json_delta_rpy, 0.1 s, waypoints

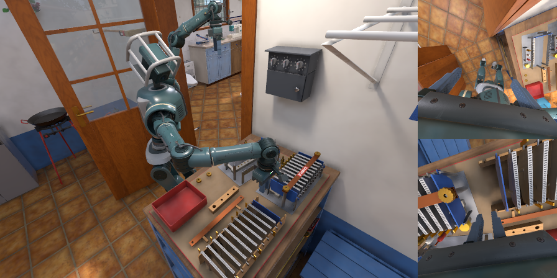R 440 -563 1034, 1 1 -100, -84 -54 -1, 19. L 396 131 1448, 0 0 -100, 0 -100 0, 110. Base. Camera 193 -1086 1683, 7 82 -57, 99 -14 -9

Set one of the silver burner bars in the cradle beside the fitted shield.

{"right": {"position": {"x": -30.2, "y": -62.7, "z": -10.8}, "rotation": {"roll": 0.0, "pitch": 0.4, "yaw": -1.3}}, "base": {"forward": -0.6, "left": 0.0, "turn_left": 0.0}}
